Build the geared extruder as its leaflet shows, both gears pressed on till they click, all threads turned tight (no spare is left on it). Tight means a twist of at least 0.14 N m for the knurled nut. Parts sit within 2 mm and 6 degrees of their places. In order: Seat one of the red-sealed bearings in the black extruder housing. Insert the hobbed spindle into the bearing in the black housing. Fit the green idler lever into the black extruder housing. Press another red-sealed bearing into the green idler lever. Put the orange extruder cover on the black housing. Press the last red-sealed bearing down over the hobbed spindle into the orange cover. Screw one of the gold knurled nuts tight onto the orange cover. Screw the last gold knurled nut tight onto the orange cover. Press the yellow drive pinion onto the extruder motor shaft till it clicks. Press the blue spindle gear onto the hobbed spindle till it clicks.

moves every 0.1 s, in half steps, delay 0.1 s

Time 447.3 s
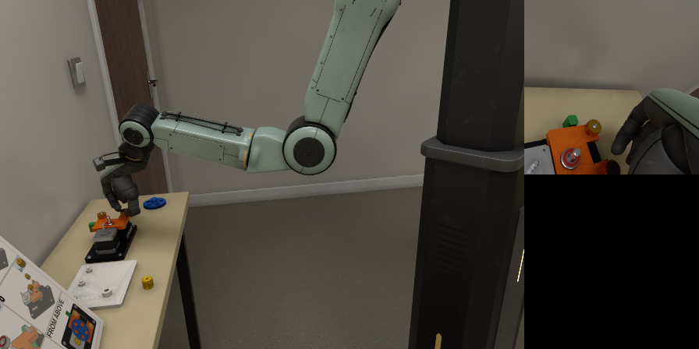C522 R410609463500600500428500570013t521532630i523578630m508552590r487549579e519563433

R530500467t501505497
R540500465t499502499
R519498493t498499501
R511502517
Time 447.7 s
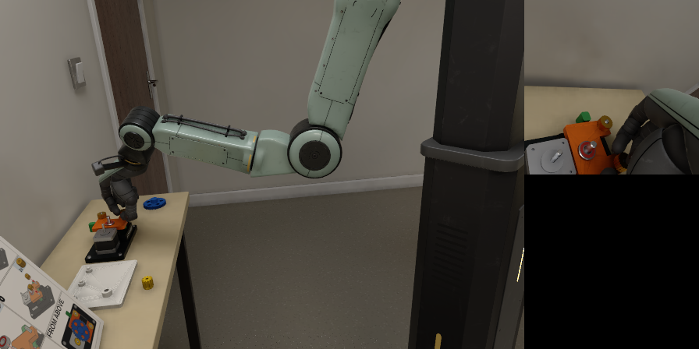C522 R413609458499600500428499570012t524537627i523583632m508552590r487549579e523564431

R519502527i501495498
R529500521i500494498
R532500505i501494498
R506500510i501493498
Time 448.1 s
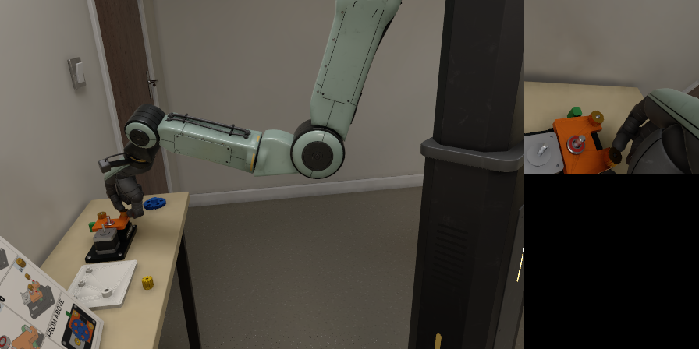C522 R416609462500600500429500570013t523535628i523582631m508552590r487549579e526565431

R466502534i501492497
R458502535
R481500507i500501500
R491498486i500503501
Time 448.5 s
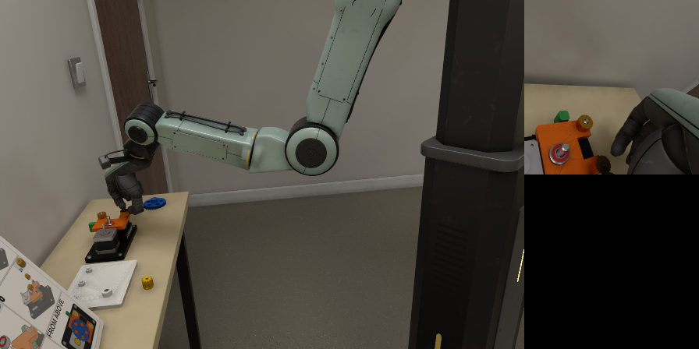C522 R412609467501600500429501570013t520531630i524575629m508552590r487549579e521563433

R483500479
R472500483t504503499i499502501
R468500495t504503498
R492498490t504504497
